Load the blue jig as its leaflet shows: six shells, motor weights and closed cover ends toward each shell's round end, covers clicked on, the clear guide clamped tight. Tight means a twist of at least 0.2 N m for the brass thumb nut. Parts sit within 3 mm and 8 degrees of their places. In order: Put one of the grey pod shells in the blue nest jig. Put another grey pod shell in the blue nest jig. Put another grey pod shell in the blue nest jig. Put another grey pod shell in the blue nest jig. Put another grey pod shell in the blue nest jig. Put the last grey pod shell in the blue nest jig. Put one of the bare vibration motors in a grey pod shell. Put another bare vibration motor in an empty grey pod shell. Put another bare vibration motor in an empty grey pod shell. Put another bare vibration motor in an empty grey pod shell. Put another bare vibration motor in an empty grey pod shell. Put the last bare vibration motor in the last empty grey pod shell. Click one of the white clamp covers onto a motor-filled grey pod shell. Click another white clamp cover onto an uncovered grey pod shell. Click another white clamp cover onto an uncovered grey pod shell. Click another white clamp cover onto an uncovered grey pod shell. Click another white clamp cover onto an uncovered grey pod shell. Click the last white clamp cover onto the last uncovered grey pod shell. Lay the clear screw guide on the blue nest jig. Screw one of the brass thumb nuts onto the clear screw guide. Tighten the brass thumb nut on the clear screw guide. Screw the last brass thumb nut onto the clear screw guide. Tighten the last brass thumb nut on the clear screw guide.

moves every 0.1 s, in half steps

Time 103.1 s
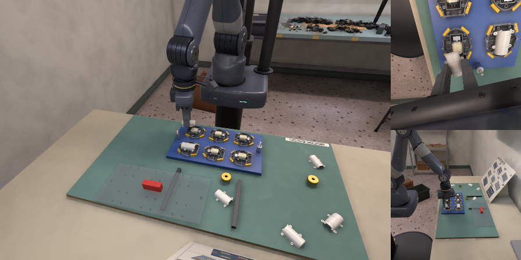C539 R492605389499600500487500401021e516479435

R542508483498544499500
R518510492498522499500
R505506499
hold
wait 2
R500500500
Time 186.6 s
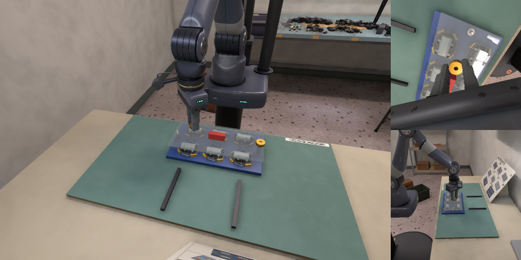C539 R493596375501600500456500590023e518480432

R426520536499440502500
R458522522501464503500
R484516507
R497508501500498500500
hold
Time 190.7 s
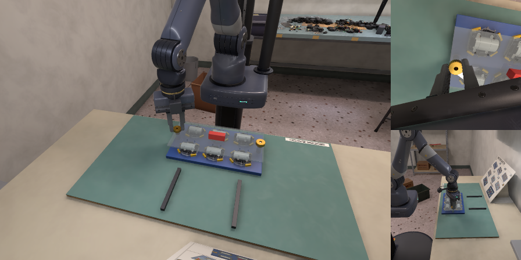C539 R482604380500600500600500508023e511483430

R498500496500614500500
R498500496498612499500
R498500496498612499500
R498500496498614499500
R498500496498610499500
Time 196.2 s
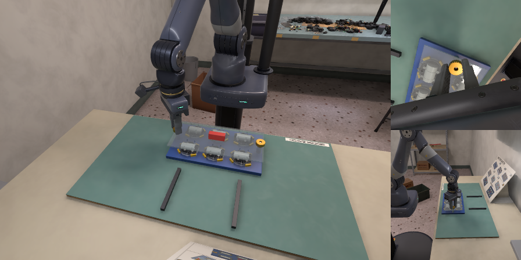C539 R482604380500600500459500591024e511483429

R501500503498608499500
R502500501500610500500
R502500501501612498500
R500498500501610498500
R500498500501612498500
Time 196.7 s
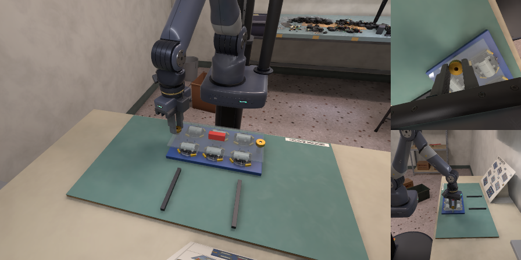C539 R482604380500600500566500575023e511483430

R500500500498608499500
R501500498498610499500
R499500497499610497500
R499500497499610497500
R498498499498608499500
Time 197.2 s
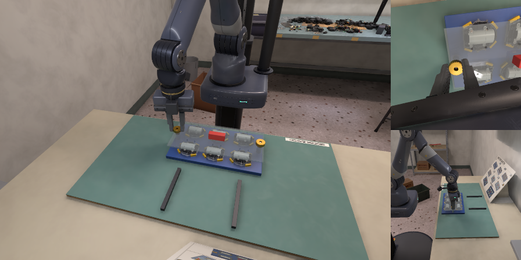C539 R482604380500600500598500481023e511483430

R498498499500608500500
R497498498500608500500
R497498498498610499500
R497498498498610499500
R496498500498610499500
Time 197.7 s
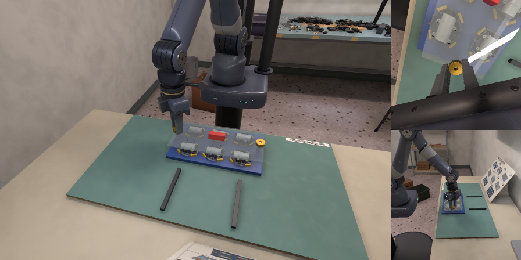C539 R483604380500600500543500410023e511483429

R496498500500610500500
R496498500500610500500
R496498500500612500500
R496500502500610500500
R496500502500608500500
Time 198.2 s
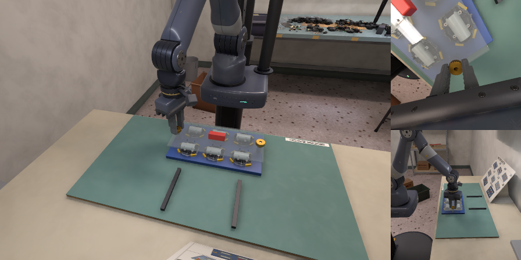C539 R483604380500600500434500425023e511483429

R496498502500610500500
R496498502500610500500
R498498503501610498500
R498498503501602498500
R498498503500562500500
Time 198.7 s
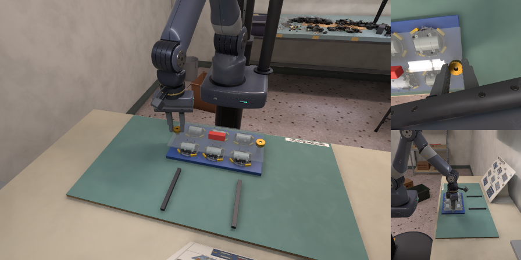C539 R482604380500600500401500517023e511483429

R498498503500522500500
hold
hold
R498498503500476500511
R498498503500448500500
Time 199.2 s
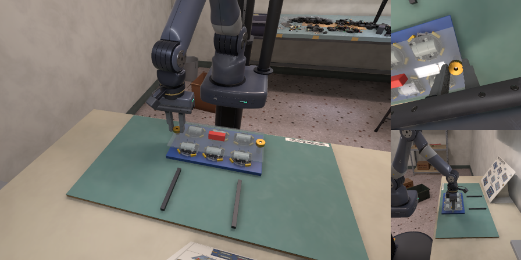C539 R482604380500600500402500520029e511483430

R499500502500422500500
R502500501500402500500
R502500501499392502500
R499498502499390502500
R499498502500392500500
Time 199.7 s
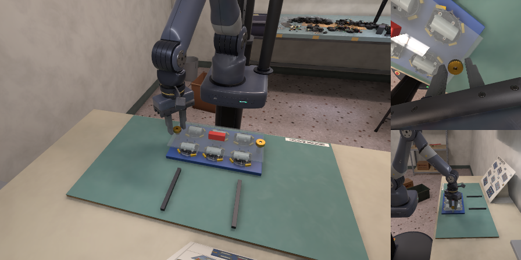C539 R482604380500600500424499435034e511483430

R499500502500390500500
R499500502500392500500
R502498501499388502500
R500498500499390502500
R499500502500390500500
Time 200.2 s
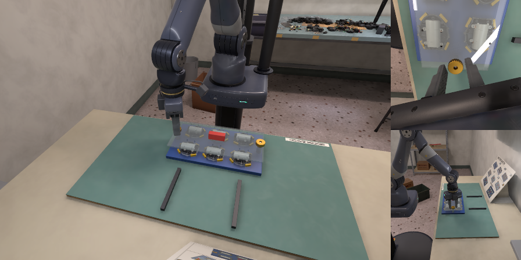C539 R482604380500600499518500402034e511483430

R499500502500390500500
R502498501499390502500
R502498501499392502500
R499500502500390500500
R499500502500390500500
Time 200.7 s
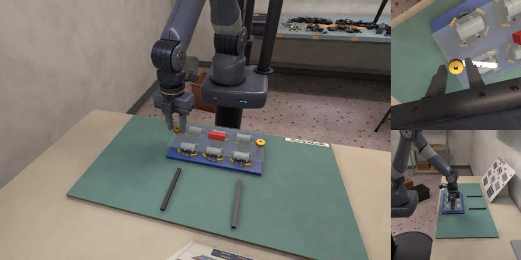C539 R482604380500600500594500467034e511483430

R499500502499390502500
R500498500499392502500
R502498501499392502500
R501500503499392502500
R499500502502390501500
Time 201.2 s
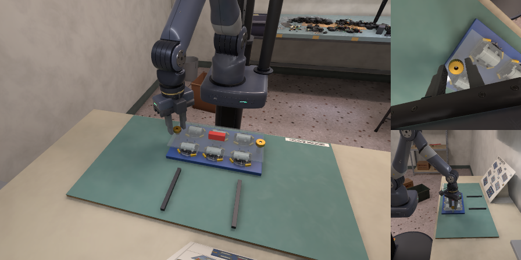C539 R482604380500600499576501565034e511483430

R499500502502390501500
R500498500499390502500
R500498500497390501500
R500498500500390500500
R499500502500390500500
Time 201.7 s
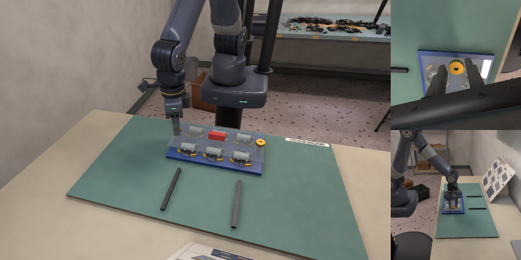C539 R482604380500600500481500598034e511483429

R501500503499398502500
R501500503499438502500
R500498500500478500500
hold
R499500502500500500500
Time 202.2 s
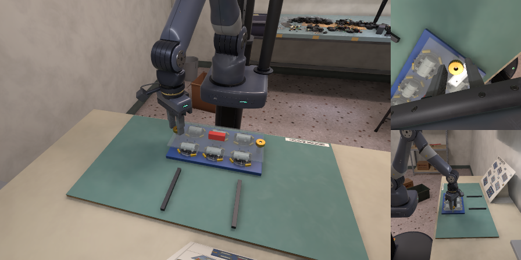C539 R482604380500600500437500578034e511483429

hold
R501498503500504500478
R502498501500524500500
R502498501500548500500
R501500503500576500500
R501500503498600499500
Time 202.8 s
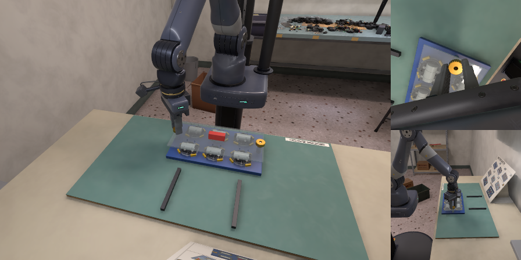C539 R482604380500600500468500595023e511483430

R501500503498608499500
R499500502501608498500
R499500502501610498500
R499500502501610498500
R499500502501610498500
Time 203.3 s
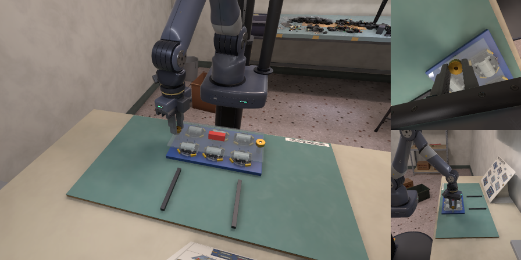C539 R482604380500600500566500575023e511483430

R499500502501610498500
R499500502501612498500
R499500502501610498500
R499500502501610498500
R499500502501610498500
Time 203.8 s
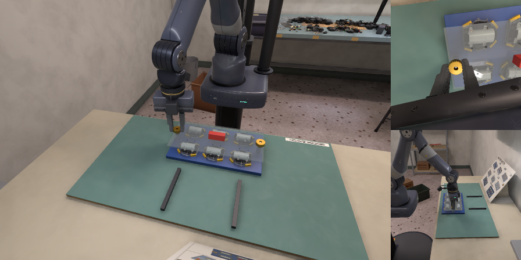C539 R482605380500600500598500480023e511483430

R499500502501608498500
R499500502498608499500
R499500502498608499500
R499500502501612498500
R499500502501610498500
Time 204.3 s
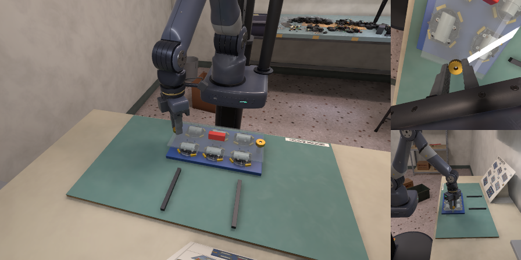C539 R482605380500600500542500409023e511483429

R499500502500608500500
R499500502500610500500
R499500502498610499500
R499500502498612499500
R499500502501610498500
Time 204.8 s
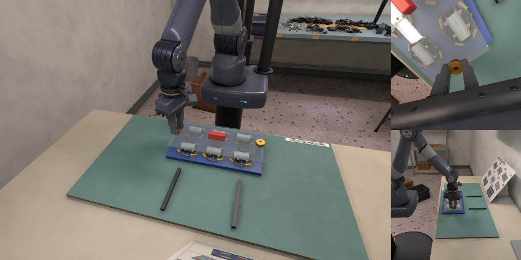C539 R482605380500600499435499424023e511483430

R499500502501610498500
R499500502501610498500
R499498502500610500500
R499498502500602500500
R499498502500562500500
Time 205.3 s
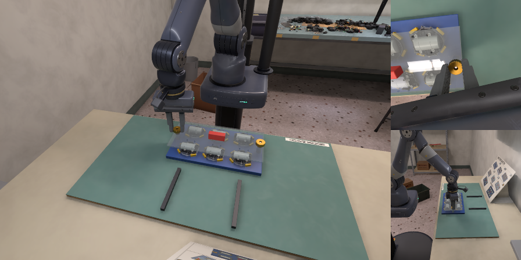C539 R482605380500600500402500517023e511483429

R499498502500520500500
hold
hold
R499498502500478500511
R501498503500450500500
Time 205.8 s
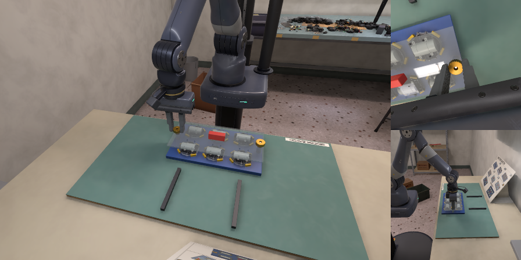C539 R482605380500600500402500520028e511483429

R501500503500422500500
R500500500500402500500
R500500500500394500500
R499498502500390500500
R501498503500390500500
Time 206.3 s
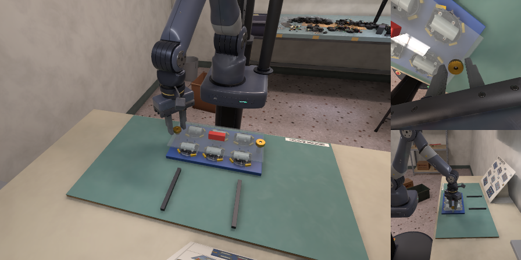C539 R482605380500600500424500435034e511483429

R500500500499388502500
R500500500499392502500
R501500503500390500500
R501498503500390500500
R499498502500390500500
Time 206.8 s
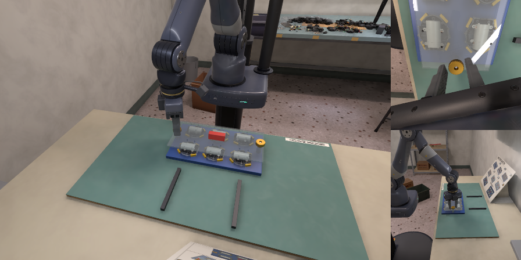C539 R482605380500600500518500402034e511483429

R500498500500388500500
R500500500500390500500
R499500502499392502500
R499500502499390502500
R501498503500390500500
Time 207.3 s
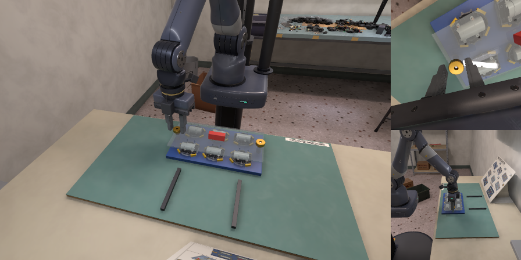C539 R482605380500600500594500467034e511483429

R502498501500392500500
R500500500499390502500
R500500500499390502500
R499500502500390500500
R499498502500390500500
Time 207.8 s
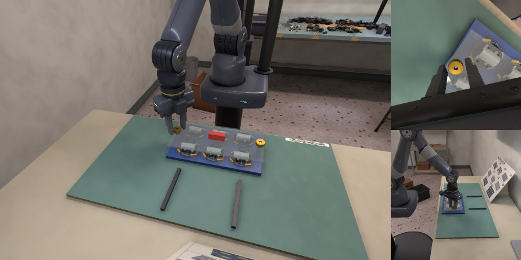C539 R482605380500600500576500564034e511483429

R499498502499388502500
R500498500499390502500
R502500501500390500500
R501500503500390500500
R499500502499390502500
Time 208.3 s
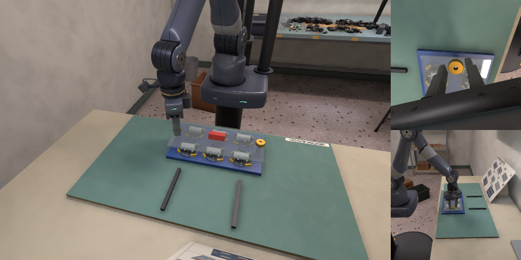C539 R482605380500600500492500600034e511483429

R499498502499398502500
R500498500500436500500
R500498500500478500500
hold
R501500503
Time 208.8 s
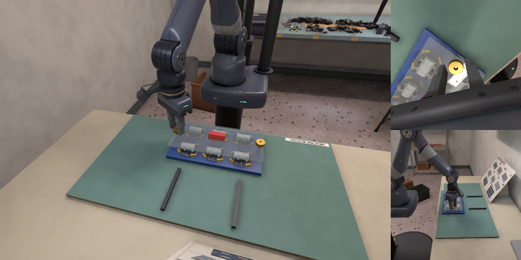C539 R482605380500600500437500578034e511483429

R501500503500506500478
R499500502500524500500
R500498500500548500500
R499498502500578500500
R499498502498598499500
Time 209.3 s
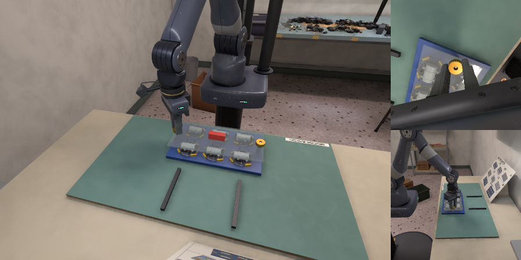C539 R482605380500600500469500595023e511483429

R499500502499606497500
R499500502501610498500
R499500502500610500500
R499498502500612500500
R499498502501612498500
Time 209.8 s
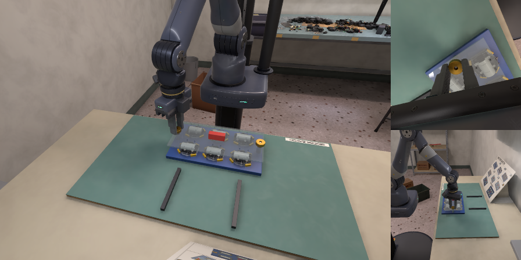C539 R482605380500600499566501575023e511483430

R499500502501608498500
R499500502501610498500
R499500502501608498500
R499500502501610498500
R499498502501612498500
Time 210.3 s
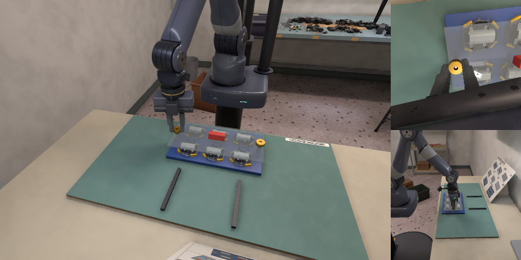C539 R482605380500600500600500492023e511483429

R499498502501612498500
R499498502499608497500
R499500502499608497500
R499500502500610500500
R499500502500612500500
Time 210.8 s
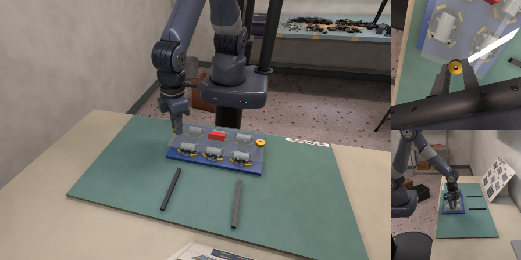C539 R482605380500600500533500405023e511483429

R499498502501610498500
R499498502501608498500
R499500502500610500500
R499500502500612500500
R499500502500608500500
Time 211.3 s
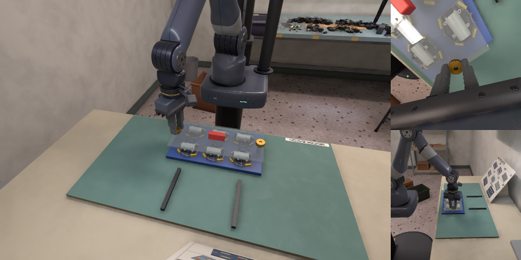C539 R482605380500600500434500425023e511483429

R499500502500608500500
R499498502501612498500
R499498502501612498500
R499500502501602498500
R499500502500562500500
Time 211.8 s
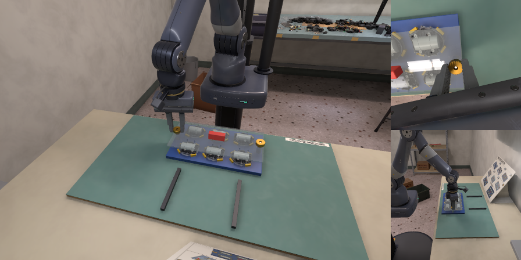C539 R482605380500600500401500517023e511483429

hold
hold
R499498502500500500500
R499498502500496500511
R499498502500476500500
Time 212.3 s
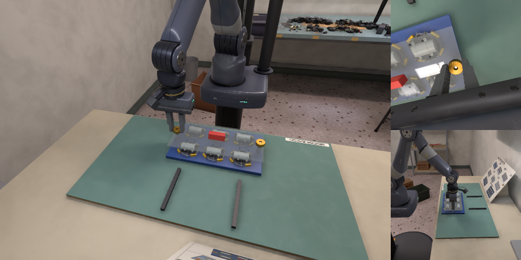C539 R482605380500600500403500525028e511483429

R499500502500452500500
R502500501500424500500
R502500501500400500500
R500498500500392500500
R499498502499390502500
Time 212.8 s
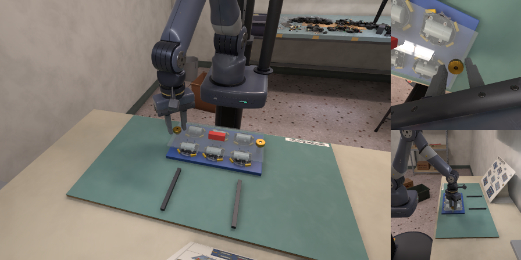C539 R482605380500600500408500461034e511484429

R499500502497390501500
R502500501500388500500
R501500503500390500500
R499498502500390500500
R499498502500388500500
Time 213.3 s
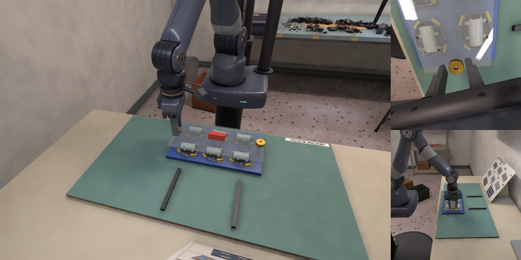C539 R482605380500600500499500400034e511483429

R500500500499388502500
R500500500499390502500
R502498501500390500500
R501498503500390500500
R499500502500388500500
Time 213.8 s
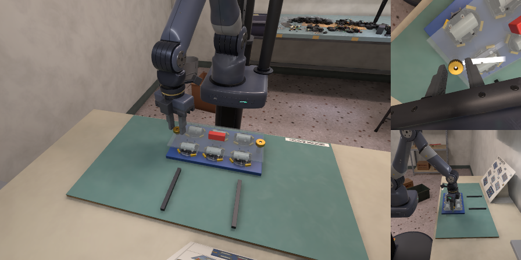C539 R482605380500600500587500450034e511483429

R499500502499390502500
R500498500499390502500
R500498500500388500500
R499500502500388500500
R499500502499390502500
